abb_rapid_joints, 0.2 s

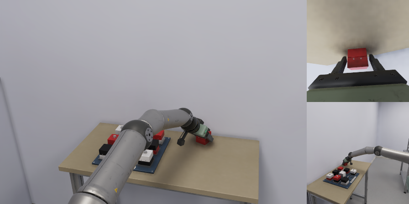R joints 2 74 -18 40 2 26 23, 895 -160 26, 63 -29 -72, 42 91 0, 70. Torso joints 463. Base. Camera -368 -335 775, 87 28 -41, 29 -96 -4
MoveAbsJ [1.8,73.7,-17.9,39.6,1.8,26.5,22.9], vmax, fine, tool0;
g_MoveTo 69.7;
Set_torso [463.3];
Set_base [0.0,0.0,0.0];

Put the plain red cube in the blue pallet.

MoveAbsJ [2.1,73.5,-17.3,39.8,1.7,26.2,22.1], vmax, fine, tool0;
g_MoveTo 37.7;
Set_base [-0.2,0.0,0.0];
